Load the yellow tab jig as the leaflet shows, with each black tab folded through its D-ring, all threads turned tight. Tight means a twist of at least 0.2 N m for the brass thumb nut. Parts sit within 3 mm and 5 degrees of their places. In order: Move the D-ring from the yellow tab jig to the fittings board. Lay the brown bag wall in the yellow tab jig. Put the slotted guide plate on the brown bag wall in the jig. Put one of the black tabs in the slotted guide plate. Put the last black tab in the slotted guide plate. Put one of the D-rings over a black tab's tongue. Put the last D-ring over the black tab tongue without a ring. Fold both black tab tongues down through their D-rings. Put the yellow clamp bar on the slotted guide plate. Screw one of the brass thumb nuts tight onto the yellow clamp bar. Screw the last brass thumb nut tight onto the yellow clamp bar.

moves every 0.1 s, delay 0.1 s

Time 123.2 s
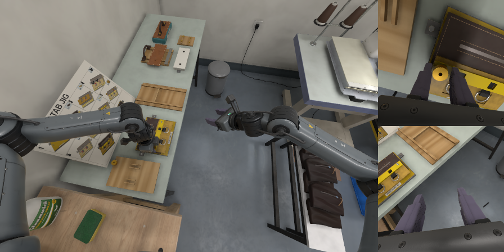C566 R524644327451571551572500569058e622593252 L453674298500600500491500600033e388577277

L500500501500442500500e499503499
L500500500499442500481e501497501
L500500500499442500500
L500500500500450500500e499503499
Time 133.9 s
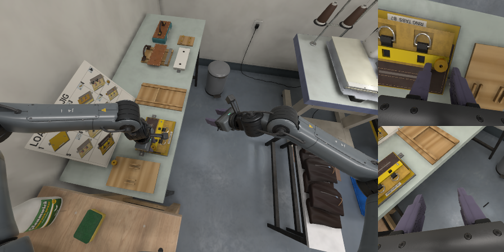C566 R524644328451571551572500569058e622593252 L451666298500600500487500401034e390560279

L476487490500461500500
L474490490500459500500e475498479
L472493489500459500503e475498477
L471496489499460500500
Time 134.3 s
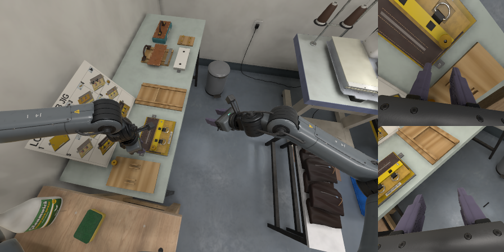C566 R524644327451571551572500569058e622593252 L441659294501600501545500410034e379558270

L471498489499460500500
L471500489500459501500
L472501489500460501500
L472503489500460500500
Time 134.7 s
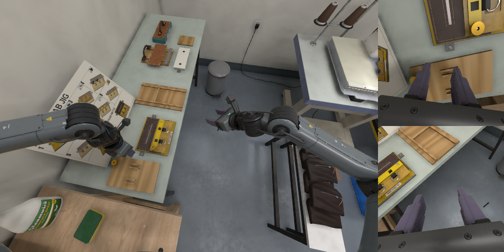C566 R524644327451570551572500569058e622593252 L428658289500600500589500454037e368560259

L472505489500460500500e482505472
L472508489500460500500e486505474
L474510490500460500500
L476514491500461500500
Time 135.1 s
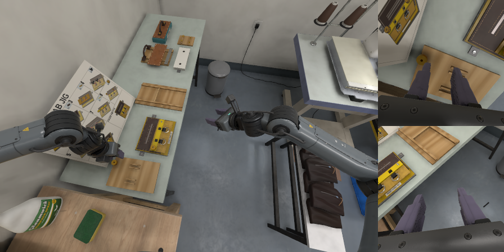C566 R524644327451571551572500569058e622593252 L415660284500600500599500514037e360562246

L479517492500464500500
L486517494500475500500
L493515497500486500500
L498509500500494501500
